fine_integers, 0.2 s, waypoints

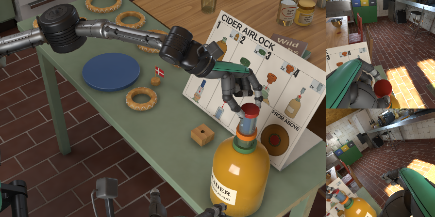R 480 -376 383, 51 74 -44, 82 -57 0, 96, tips 15 -12 123, 21 106 124, 4 106 125, -13 107 122, -28 104 102. L 704 -138 324, 21 -54 -82, -94 -35 -2, 19, tips 16 -27 123, 16 -76 124, 6 -45 63, -10 -43 56, -22 -42 51. Camera 306 -824 1061, 20 69 -69, 96 -29 0
47979,-37625,38348,-20499,-10776,-12791,9600,1493,-1202,12307,2112,10563,12425,394,10632,12533,-1255,10667,12163,-2814,10435,10223,70407,-13787,32408,22198,-15582,7235,1856,1599,-2676,12304,1582,-7597,12442,647,-4468,6281,-1034,-4291,5568,-2194,-4169,5105

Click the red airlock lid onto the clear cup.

48136,-37654,38256,-20509,-10773,-12774,9600,1492,-1200,12307,2112,10562,12425,393,10631,12533,-1256,10666,12164,-2814,10435,10224,70478,-13917,31062,22245,-15559,7104,311,2099,-6777,10304,2382,-2297,9842,650,-4470,6273,-1056,-4324,5543,-2135,-4100,5122
